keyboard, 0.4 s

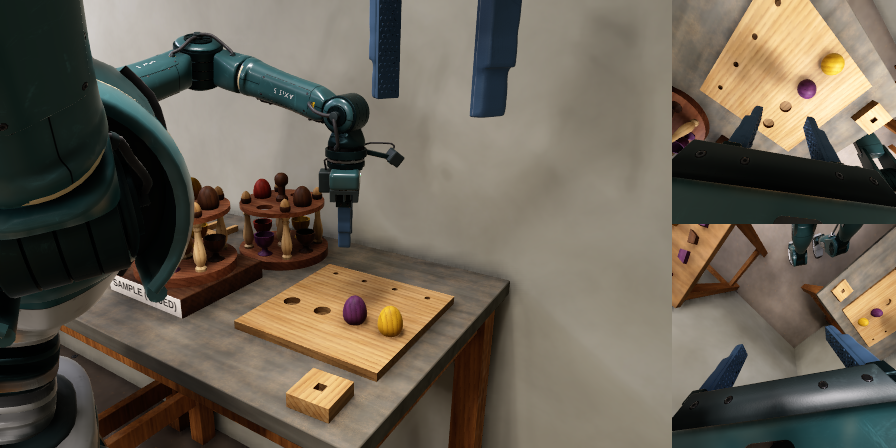R 66 36 390, 0 100 0, -44 0 90, 110. L 14 330 897, -1 100 0, -7 0 -100, 58. Base. Camera 492, 0 33 94, 100 1 0

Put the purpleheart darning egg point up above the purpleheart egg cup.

L> d14 f50 s42
